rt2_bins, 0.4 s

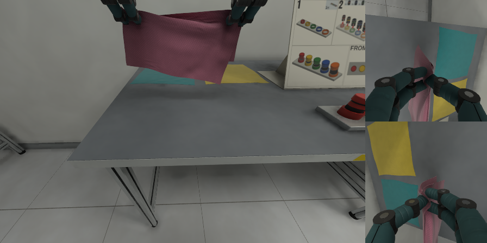R 496 -101 200, 43 1 -90, -90 -1 -43, 0, tips 0 -6 144, 12 7 146, -12 6 145. L 497 98 202, 43 0 -90, 90 0 43, 0, tips 0 7 144, 12 -6 145, -12 -4 146. Base. Head 0 40. Camera 190 0 196, 77 0 -64, 0 -100 0

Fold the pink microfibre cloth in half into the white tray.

0 128 128 128 128 128 128 255 128 128 128 128 128 128 128 128 128 128 128 128 128 128 128 255 128 128 128 128 128 128 128 128 128 129 100 128 128 128
